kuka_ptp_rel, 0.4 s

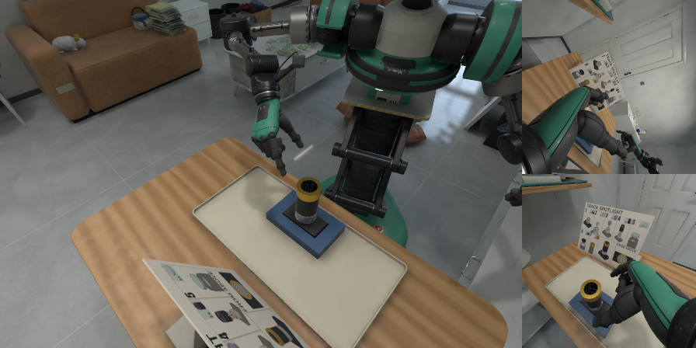R joints 80 74 -66 121 78 -48 62, 520 -159 216, 1 57 -82, 100 -1 0, 62, tips 15 -5 124, 14 99 125, 6 44 73, -10 40 64, -22 40 57. L joints 15 32 24 118 97 -64 70, 495 239 334, 12 -98 17, -95 -6 32, 96, tips 15 12 123, 21 -106 124, 4 -106 125, -13 -107 122, -28 -104 102. Torso joints 204. Base. Camera 991 11 667, -62 -33 -71, -44 90 -3

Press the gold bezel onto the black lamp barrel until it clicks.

R: PTP_REL {A1 0.64, A2 9.29, A3 3.59, A4 2.25, A5 11.25, A6 -0.88, A7 -8.23}
R: SET_little({little_x 0.6, little_y 0.0, little_z 1.6})
L: PTP_REL {A1 0.07, A2 0.01, A3 -0.07, A4 -0.14, A5 0.01, A6 0.00, A7 -0.05}
